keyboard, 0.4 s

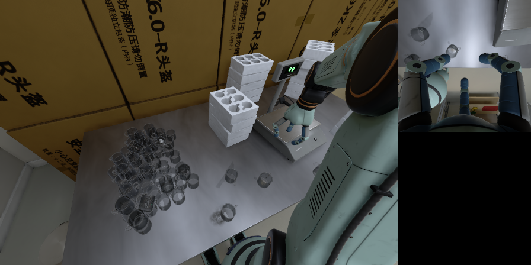R 361 452 408, 1 100 0, 99 -1 -12, 62, tips 0 -39 146, 34 20 147, -34 20 146. Base. Head -22 47. Camera 1505, 0 73 68, 100 0 0

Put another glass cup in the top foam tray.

> a114 f13 q6 x1
